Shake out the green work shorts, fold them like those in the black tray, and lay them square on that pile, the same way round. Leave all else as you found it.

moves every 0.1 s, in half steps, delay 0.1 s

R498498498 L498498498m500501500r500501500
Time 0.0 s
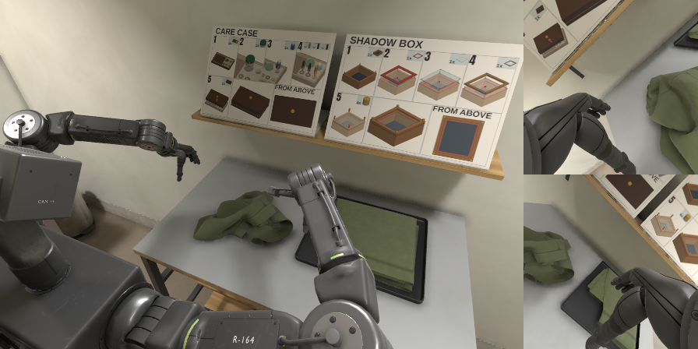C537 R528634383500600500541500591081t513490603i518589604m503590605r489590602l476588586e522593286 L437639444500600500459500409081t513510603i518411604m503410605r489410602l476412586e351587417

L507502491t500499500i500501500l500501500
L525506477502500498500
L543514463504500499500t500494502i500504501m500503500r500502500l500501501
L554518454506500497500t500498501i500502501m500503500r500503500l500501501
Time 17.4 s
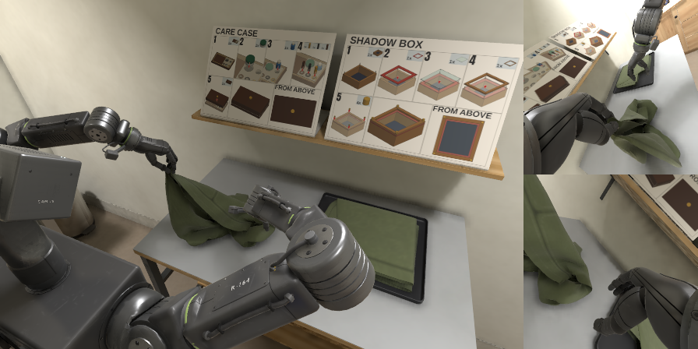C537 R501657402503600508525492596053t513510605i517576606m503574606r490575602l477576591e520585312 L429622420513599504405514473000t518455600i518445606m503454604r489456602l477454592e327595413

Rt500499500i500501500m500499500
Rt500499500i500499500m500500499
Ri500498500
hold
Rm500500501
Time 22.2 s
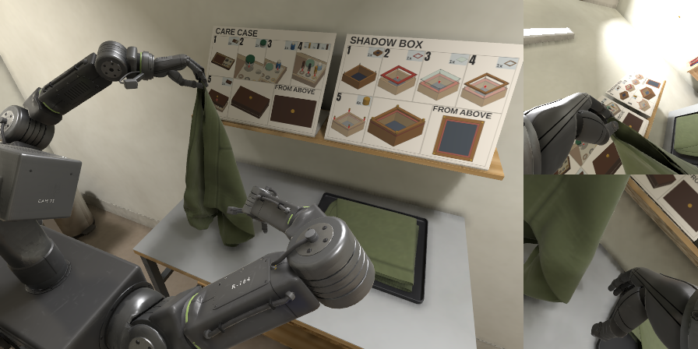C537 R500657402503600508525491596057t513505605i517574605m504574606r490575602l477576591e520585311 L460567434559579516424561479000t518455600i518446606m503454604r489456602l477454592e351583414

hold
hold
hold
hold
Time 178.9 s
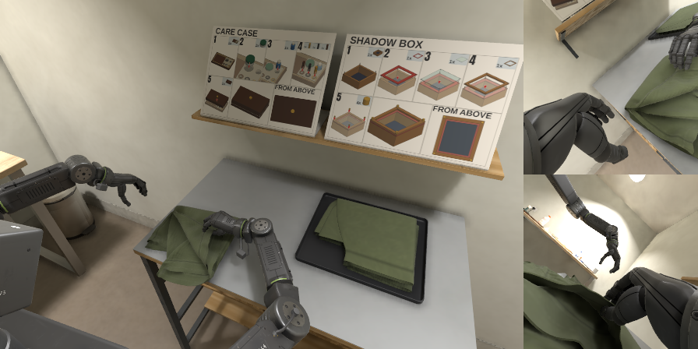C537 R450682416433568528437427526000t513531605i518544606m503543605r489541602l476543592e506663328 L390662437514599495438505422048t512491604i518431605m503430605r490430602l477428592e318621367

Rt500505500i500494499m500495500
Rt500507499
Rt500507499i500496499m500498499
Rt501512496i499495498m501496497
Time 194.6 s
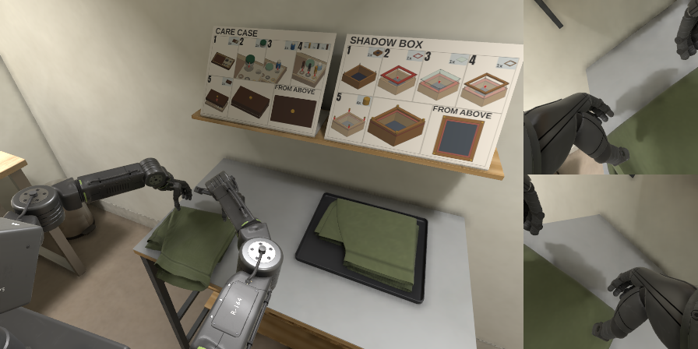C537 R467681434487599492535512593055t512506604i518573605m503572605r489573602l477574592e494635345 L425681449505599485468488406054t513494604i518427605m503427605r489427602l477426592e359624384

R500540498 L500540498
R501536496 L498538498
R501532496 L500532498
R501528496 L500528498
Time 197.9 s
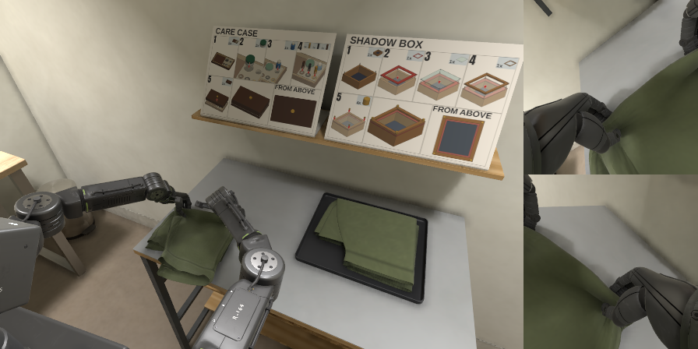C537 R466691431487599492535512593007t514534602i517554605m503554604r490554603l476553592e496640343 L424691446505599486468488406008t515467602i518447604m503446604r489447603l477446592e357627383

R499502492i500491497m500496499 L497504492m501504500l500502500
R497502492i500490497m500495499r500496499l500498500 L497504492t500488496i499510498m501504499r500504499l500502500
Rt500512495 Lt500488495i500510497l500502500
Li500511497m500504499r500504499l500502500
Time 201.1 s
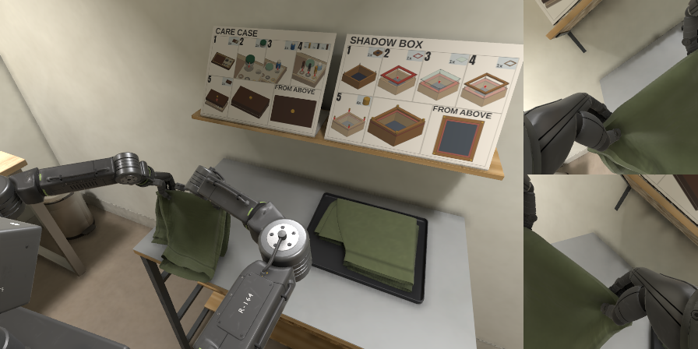C537 R462656418492600504535499593005t515534603i518552605m503551605r490548603l477548592e508610337 L420656433509600498470501405005t515466602i518449605m504450604r489452603l476452592e340610378

R496482485
L499490492
hold
hold
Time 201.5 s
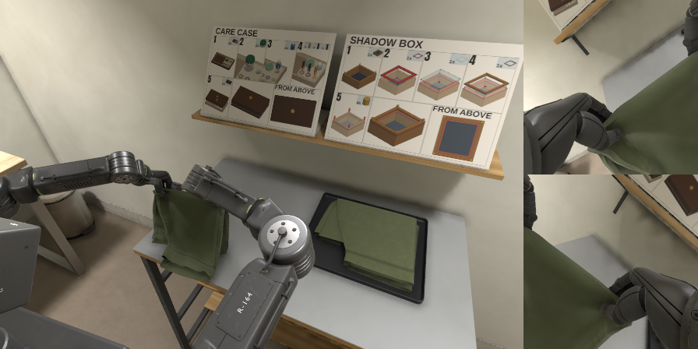C537 R462654417492600504535499593005t515534603i518552605m503551605r490548603l477548592e509607336 L419654431509600499470501405005t515466602i518449605m504450604r489452603l476452592e339609378

hold
hold
hold
hold
L500496498
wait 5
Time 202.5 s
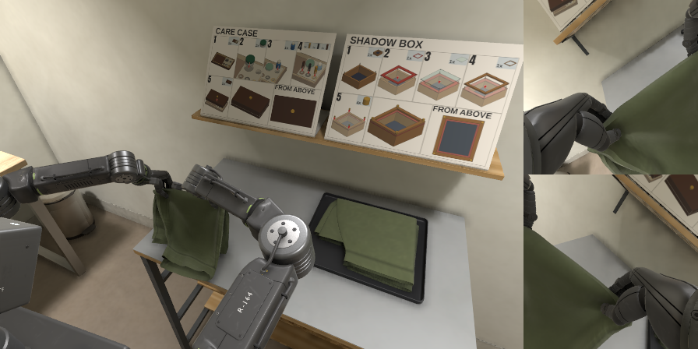C537 R462654417493600504535499593005t515534603i518552605m503551605r490548603l477548592e509607336 L419654431509600499470501405005t515466602i518449605m504450604r489452603l476452592e339609378

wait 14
R501496496 L501496496
R499484490502500500500e498486498 L497486490502500500500
R496472483e499466490 L496472483
R495460475504500499500e500456486 L493460475
R494454469e500452482 L494454469504500499500
R496450465504500499500e503450478 L494450465
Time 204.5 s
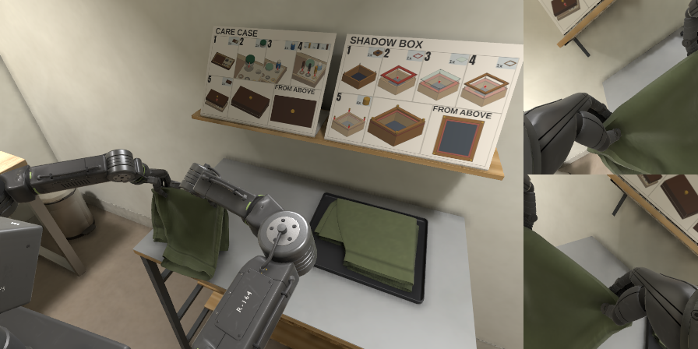C537 R461650415493600506535497593005t515534603i518552605m503551605r490548603l477548592e509601334 L419650429509600500470502405005t515466602i518449605m504450604r489452603l476452592e337606376

R499446464e505450474 L497446463504498499500
R501440460504500499500e504442468 L499440458504498499500
R502436456504500499500e507442463 L504436454504498499500
R506434452504500499500e509450461 L506434450504498499500e498458484
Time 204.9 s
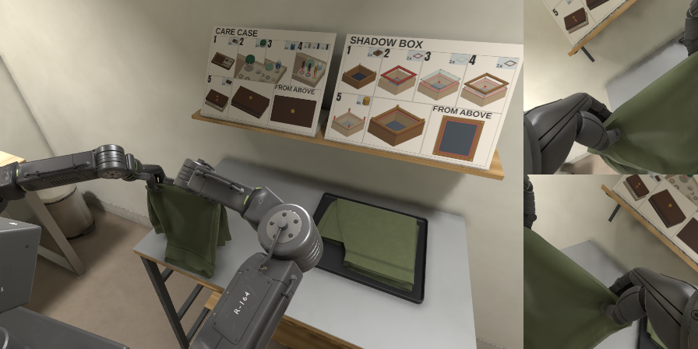C537 R461641409493599508535495593005t515534603i518552605m503551605r490548603l477548592e510592328 L418641423510599502471505404005t515466602i518449605m504450604r489452603l476452592e334602374

R508434451504498499500e510450457 L508434451t500485494e503442478
R514438449e512450451 L513438449504500501500e507434475
R520440450502500498500e516456450 L518438450504500501500r500503499e511434475
R524444451502500498500e520468452 L525444449m500504499e517436476
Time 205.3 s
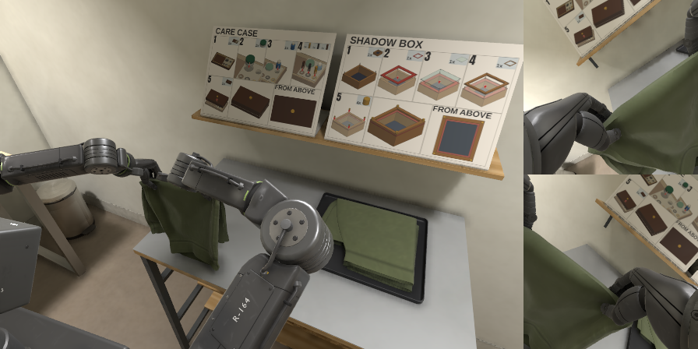C537 R462631401494599511535492593005t515534603i518552605m503551605r490548603l477548592e512583320 L420630415511599505472508404005t515466603i518449605m504450604r489452603l476452592e335593370

R528450453502500498500e520472450 L526448453502498498500e521438474
R528456455e517470448 L528456455i499511496e523442475
R527462459502500498500e514476451 L527462459m500505498l500501500e525452479
R525464463e517486458 L525466463502500500500i499512496e525456479
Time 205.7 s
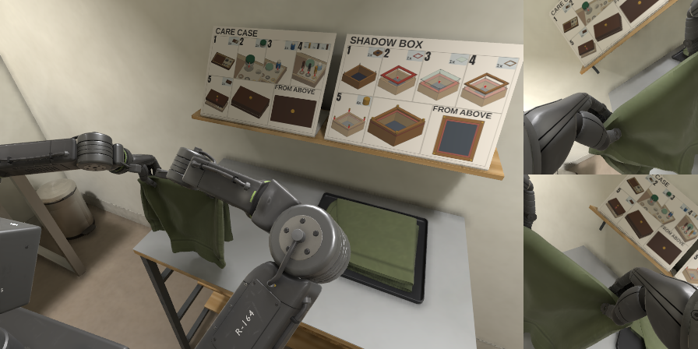C537 R467623394495599512535491593005t515534603i518552605m503551605r490548603l477548592e515578311 L424622408511599506472509404005t515466603i518449605m503450605r489452603l476452592e338583366

R524472469e518494468 L522470469e523458479
R517480480 L517480478502500500500e518468484
hold
Lt500484493
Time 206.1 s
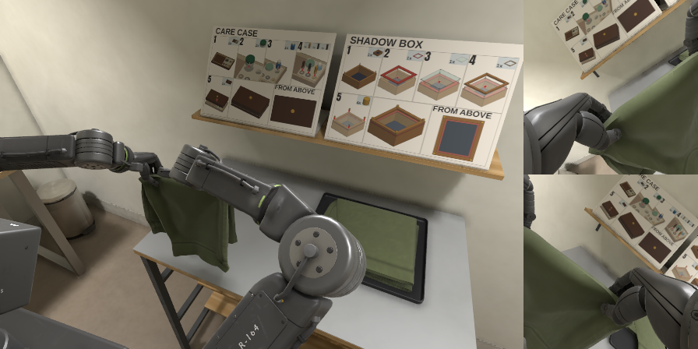C537 R470619389495599513535490593005t515534603i518552605m503551605r490548603l477548592e518578307 L428618403511599507472510404004t515466603i517449605m503450605r489453603l476453592e341577363

hold
R498498498
L498496498
hold
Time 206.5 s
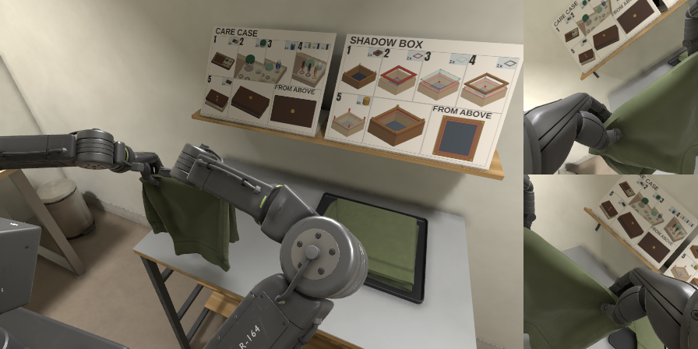C537 R470618390495599512535490593005t515534603i518552605m503551605r490548603l477548592e518578307 L428618403511599507472510404004t515466603i517449605m503450605r489453603l476453592e341577363

hold
R499496496
hold
hold
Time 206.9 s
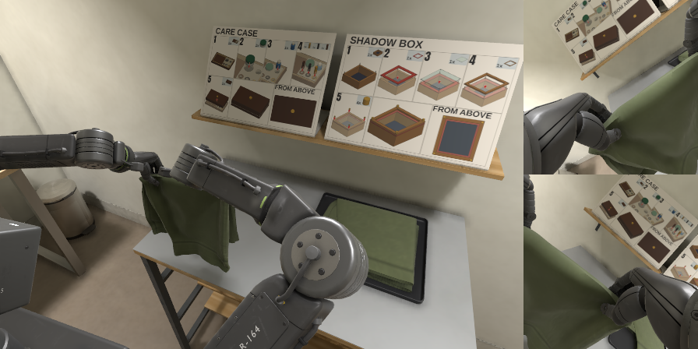C537 R470618389495599513535490593005t515534603i518552605m503551605r490548603l477548592e518578307 L428618403511599507472510404004t515466603i517449605m503450605r489453603l476453592e341577363

hold
hold
hold
hold
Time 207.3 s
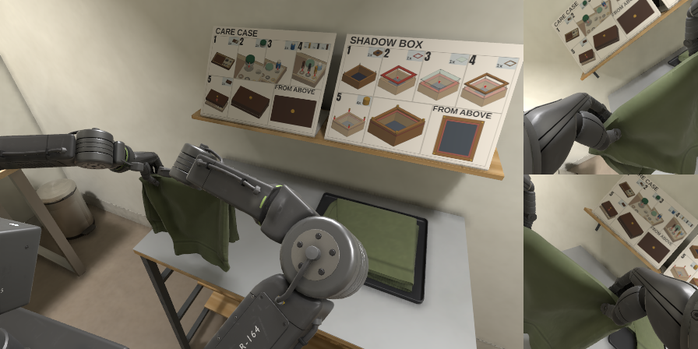C537 R470618389495599513535490593005t515534603i518552605m503551605r490548603l477548592e518578307 L428618403511599507472510404004t515466603i517449605m503450605r489453603l476453592e341577363

hold
hold
hold
hold
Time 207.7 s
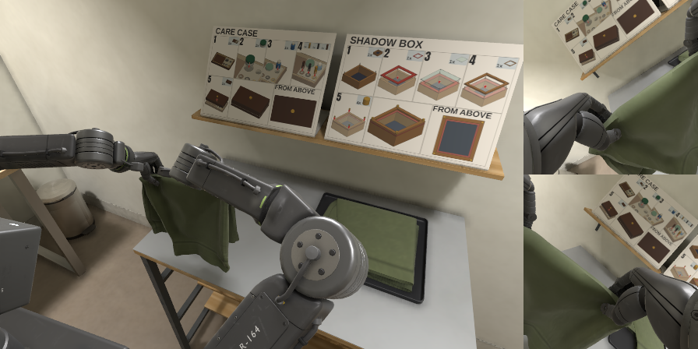C537 R470618389495599513535490593005t515534603i518552605m503551605r490548603l477548592e518578307 L428618403511599507472510404004t515466603i517449605m503450605r489453603l476453592e341577363

hold
hold
hold
hold
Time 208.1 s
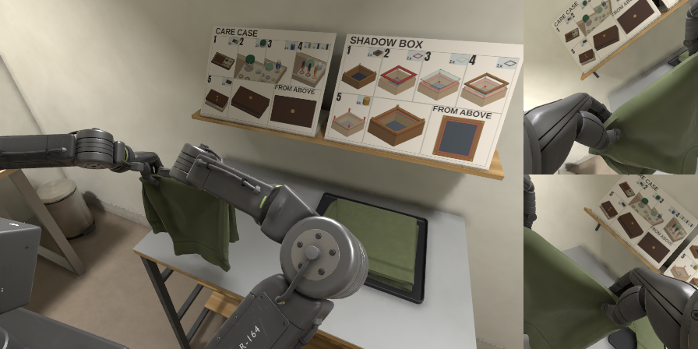C537 R470618389495599513535490593005t515534603i518552605m503551605r490548603l477548592e518578307 L428618403511599507472510404004t515466603i517449605m503450605r489453603l476453592e341577363

hold
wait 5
B501497499
B504489498
B507479497
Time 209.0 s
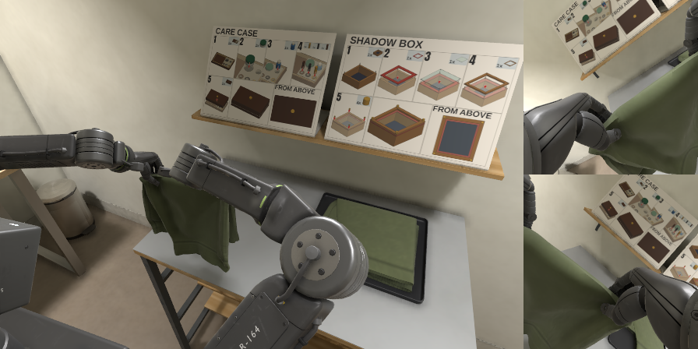C537 R471618389496599513535490593005t515534603i518552605m503551605r490548603l477548592e519578307 L429618403512599507472510405004t515466603i517449605m503450605r489453603l476453592e343577363

B509470495
B512462493
B514454491
B516447491
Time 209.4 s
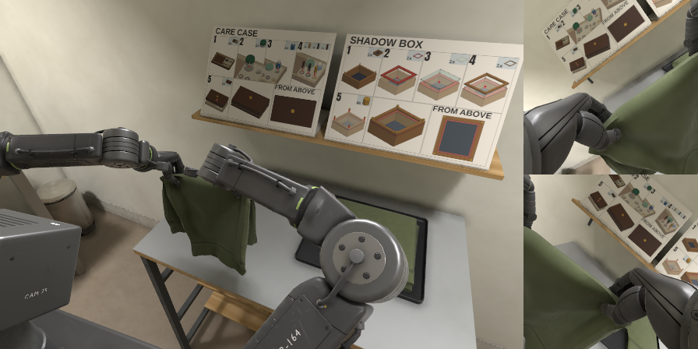C537 R490618388496599513537490592005t515534603i518552605m503551605r490548603l477548592e536578304 L448618403511599507470510405004t515466603i517449605m503450605r489453603l476453592e361577364

B518441490
B520436489
B521433487
B521431487
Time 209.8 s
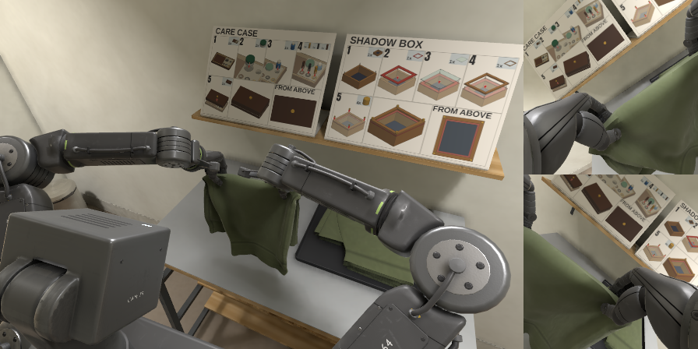C537 R520618385496599513540490591005t515534603i518552605m503551605r490548603l477548592e563578300 L479618401512599507467510406004t515466603i517449605m503450605r489453603l476453592e390577365

B521430487
B521430488
B521433488
B520436489
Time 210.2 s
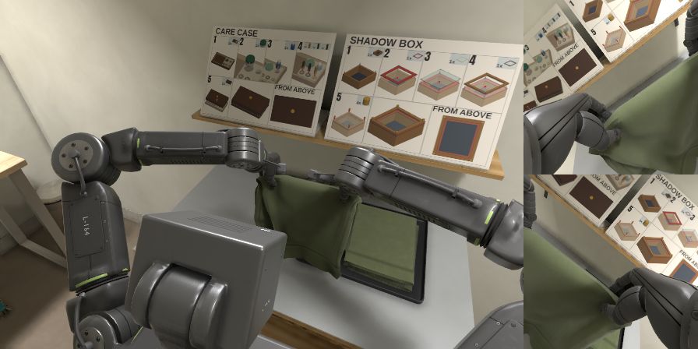C537 R555618379496599513543490590005t515534603i518552605m503551605r490548603l477548592e594578293 L514618397512599506464510407004t515466603i517449605m503450605r489453603l476453592e423577365

B518441489
B516446490
B514453491
B512461493
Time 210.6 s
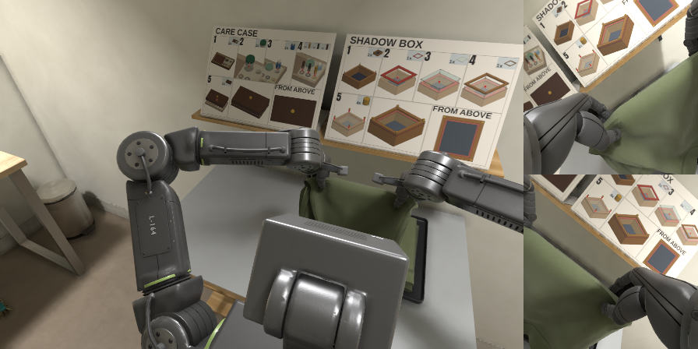C537 R582618375497599513545490589005t515534603i518552605m503551605r490548603l477548592e618577287 L541618393512599506461510408004t515466603i517449605m503450605r489453603l476453592e450577364

R494498499 B510469495
B507478496
B504488498
hold
